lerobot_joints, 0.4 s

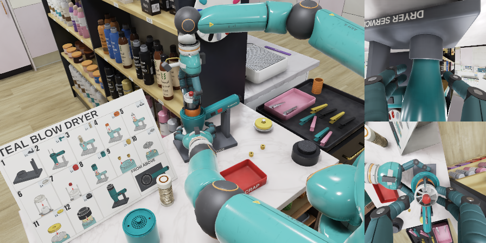R joints 95 62 -76 69 -82 91 -110, 572 -314 216, 2 0 -100, 74 -67 1, 40, tips 0 -28 145, 12 29 146, -12 29 146. L joints 91 -4 -102 43 -40 -10 51, 571 -312 85, 50 -80 -34, 85 53 0, 74, tips 0 46 145, 12 -45 146, -12 -46 147. Torso joints 478. Base. Camera 197 410 735, 40 -69 -60, -89 -45 -8
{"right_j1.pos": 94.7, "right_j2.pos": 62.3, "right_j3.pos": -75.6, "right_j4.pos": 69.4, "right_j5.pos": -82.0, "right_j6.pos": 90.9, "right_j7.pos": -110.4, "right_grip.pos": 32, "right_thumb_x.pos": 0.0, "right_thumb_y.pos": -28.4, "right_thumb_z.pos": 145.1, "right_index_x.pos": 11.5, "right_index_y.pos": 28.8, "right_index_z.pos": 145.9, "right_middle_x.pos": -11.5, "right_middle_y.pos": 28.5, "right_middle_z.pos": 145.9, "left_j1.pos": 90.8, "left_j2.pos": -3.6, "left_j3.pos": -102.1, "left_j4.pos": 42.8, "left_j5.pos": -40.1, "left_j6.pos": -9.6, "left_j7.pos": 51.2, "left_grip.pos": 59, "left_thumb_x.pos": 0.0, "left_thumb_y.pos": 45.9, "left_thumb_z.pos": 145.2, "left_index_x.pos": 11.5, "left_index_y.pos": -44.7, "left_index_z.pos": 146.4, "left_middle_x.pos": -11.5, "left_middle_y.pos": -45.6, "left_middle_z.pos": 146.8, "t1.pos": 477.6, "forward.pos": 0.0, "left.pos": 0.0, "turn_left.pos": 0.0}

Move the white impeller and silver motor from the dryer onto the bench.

{"right_j1.pos": 98.4, "right_j2.pos": 62.3, "right_j3.pos": -74.6, "right_j4.pos": 67.2, "right_j5.pos": -81.1, "right_j6.pos": 95.3, "right_j7.pos": -111.2, "right_grip.pos": 18, "right_thumb_x.pos": 0.0, "right_thumb_y.pos": -16.5, "right_thumb_z.pos": 141.7, "right_index_x.pos": 11.5, "right_index_y.pos": 18.7, "right_index_z.pos": 143.8, "right_middle_x.pos": -11.5, "right_middle_y.pos": 18.3, "right_middle_z.pos": 143.8, "left_j1.pos": 90.8, "left_j2.pos": -3.6, "left_j3.pos": -102.1, "left_j4.pos": 42.9, "left_j5.pos": -40.1, "left_j6.pos": -9.6, "left_j7.pos": 51.2, "left_grip.pos": 59, "left_thumb_x.pos": 0.0, "left_thumb_y.pos": 46.1, "left_thumb_z.pos": 145.2, "left_index_x.pos": 11.5, "left_index_y.pos": -45.3, "left_index_z.pos": 146.4, "left_middle_x.pos": -11.5, "left_middle_y.pos": -46.0, "left_middle_z.pos": 146.8, "t1.pos": 477.7, "forward.pos": -0.2, "left.pos": -0.1, "turn_left.pos": 0.0}
